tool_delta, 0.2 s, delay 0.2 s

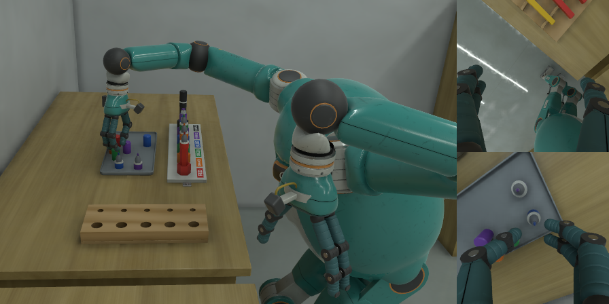R -284 575 1323, -1 100 -4, -36 -4 -93, 30, tips 0 -24 146, 12 23 147, -12 23 147. L 128 439 618, 0 100 0, -65 0 76, 126, tips 0 75 145, 12 -74 147, -12 -74 147. Base. Camera 653, 2 40 91, 100 -5 0

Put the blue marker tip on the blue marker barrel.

R504501513501499499499t500500500i500500500m500500500 L500500500 B500500500
